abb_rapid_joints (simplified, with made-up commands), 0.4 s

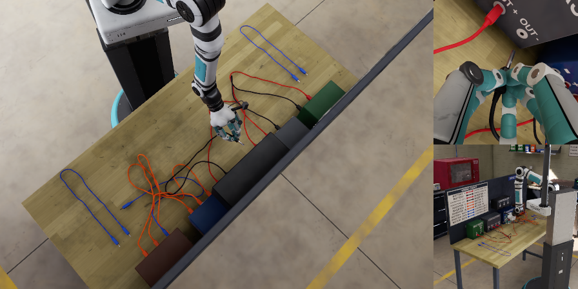R joints -27 61 122 5 -47 98, 529 225 99, 64 26 -72, 28 -95 -9, 5, tips 0 -9 143, 9 -3 143, 5 7 143, -5 14 146, -12 -9 145. Torso joints 932. Base. Camera 894 -44 1351, -27 15 -95, 37 93 4
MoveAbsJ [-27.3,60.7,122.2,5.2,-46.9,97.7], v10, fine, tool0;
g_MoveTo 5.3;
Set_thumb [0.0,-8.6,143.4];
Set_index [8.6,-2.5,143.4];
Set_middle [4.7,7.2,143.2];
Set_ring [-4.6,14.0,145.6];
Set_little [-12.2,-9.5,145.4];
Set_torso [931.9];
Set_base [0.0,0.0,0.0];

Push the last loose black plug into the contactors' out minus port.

MoveAbsJ [-27.2,69.7,113.8,6.4,-53.1,107.6], v150, fine, tool0;
g_MoveTo 0.0;
Set_thumb [0.0,3.4,135.4];
Set_index [-10.4,3.5,129.4];
Set_middle [-6.3,-8.8,129.2];
Set_ring [6.5,-9.0,128.6];
Set_little [9.8,3.5,128.4];
Set_base [-0.1,0.1,0.0];
